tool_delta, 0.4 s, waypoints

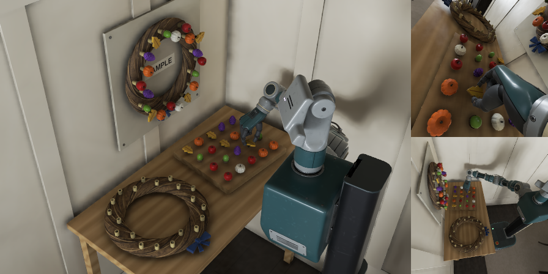R 182 1258 1548, -3 100 -2, -89 -3 -46, 18, tips 15 24 124, 15 69 125, 6 43 66, -10 41 59, -21 40 54. Base. Camera 1317, 0 62 78, 100 0 0

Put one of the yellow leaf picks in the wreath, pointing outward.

R518524435500500492485t500506499i500494499m500500500r500500499l500500500 B500500500
